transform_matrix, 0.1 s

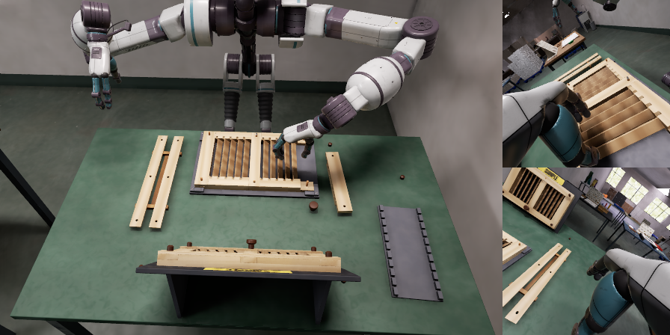R 501 -459 277, 0 0 -100, 100 0 0, 119, tips 21 -14 152, 30 130 154, 6 130 155. L 627 195 114, 0 -3 -100, -4 100 -3, 61, tips 21 -16 153, 33 -97 155, 9 -99 155. Base. Camera 1493 80 1055, -64 -3 -76, -4 100 0
right matrix: 0.000 1.000 0.002 0.501 1.000 0.000 -0.002 -0.459 -0.002 0.002 -1.000 0.277; gripper: 0.119; thumb: 0.021 -0.014 0.152; index: 0.030 0.130 0.154; middle: 0.006 0.130 0.155
left matrix: -0.999 -0.043 -0.004 0.627 -0.043 0.999 -0.031 0.195 0.005 -0.031 -1.000 0.114; gripper: 0.061; thumb: 0.021 -0.016 0.153; index: 0.033 -0.097 0.155; middle: 0.009 -0.099 0.155
base: 0.000 0.000 0.000

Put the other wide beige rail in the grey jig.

right matrix: 0.001 1.000 0.002 0.502 1.000 -0.001 -0.004 -0.459 -0.004 0.002 -1.000 0.279; thumb: 0.021 -0.013 0.152
left matrix: -0.998 -0.060 0.005 0.643 -0.060 0.998 -0.022 0.261 -0.004 -0.022 -1.000 0.111; gripper: 0.057; thumb: 0.021 -0.019 0.153; index: 0.033 -0.095 0.155; middle: 0.009 -0.098 0.155
